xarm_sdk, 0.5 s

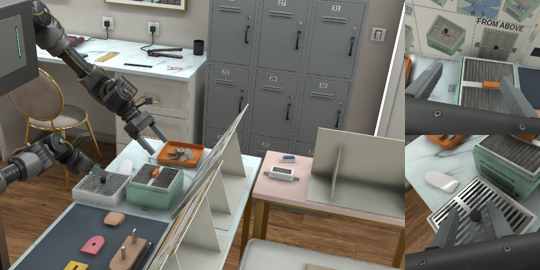R 408 58 90, 44 63 -64, 82 -57 0, 44. L 578 159 167, 74 -8 -67, -10 -99 0, 90. Camera 1083 -1203 917, -22 87 -44, 96 27 5
right.set_servo_cartesian([408.1, 57.9, 89.6, -179.9, -50.1, 55.0])
right.set_gripper_position(341)
left.set_servo_cartesian([578.4, 159.1, 167.3, 179.9, -47.9, -5.8])
left.set_gripper_position(695)

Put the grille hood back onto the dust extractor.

right.set_servo_cartesian([412.6, 64.2, 54.9, -180.0, -50.0, 55.1])
right.set_gripper_position(32)
left.set_servo_cartesian([557.0, 278.1, 167.2, 179.9, -48.2, -12.0])
